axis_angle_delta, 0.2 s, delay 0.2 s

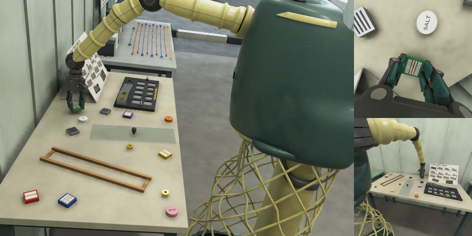R 925 -186 40, 0 0 -100, 69 72 0, 43. Base. Camera 232 1157 835, 12 -87 -48, -97 -20 13

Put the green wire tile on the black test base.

position: -1.7 -2.7 6.5; rotation: 0.16 -0.03 0.99 4.6; gripper: 3.1
base: 0.0 0.0 0.0
